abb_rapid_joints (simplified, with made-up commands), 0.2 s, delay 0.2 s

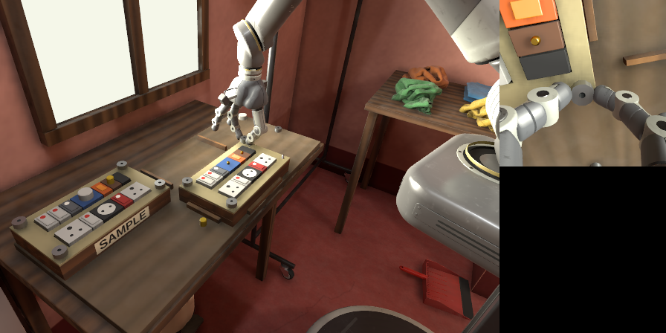R joints -26 43 -22 98 10 48 -24, 631 88 91, 3 0 -100, 100 6 3, 20, tips 0 -23 175, 30 95 176, 0 20 178, -30 95 176. Torso joints 768. Camera 4 662 566, 59 -57 -57, -66 -75 7
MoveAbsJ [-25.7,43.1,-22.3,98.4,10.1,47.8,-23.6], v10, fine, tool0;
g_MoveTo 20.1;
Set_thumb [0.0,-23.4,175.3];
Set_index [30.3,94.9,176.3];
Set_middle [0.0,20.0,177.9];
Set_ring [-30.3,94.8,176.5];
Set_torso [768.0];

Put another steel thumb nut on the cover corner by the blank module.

MoveAbsJ [-24.5,43.0,-21.3,97.9,9.2,48.9,-26.3], v30, fine, tool0;
g_MoveTo 6.1;
Set_thumb [0.0,-22.4,175.3];
Set_index [30.3,95.3,175.8];
Set_middle [0.0,19.0,177.9];
Set_ring [-30.3,94.7,176.6];
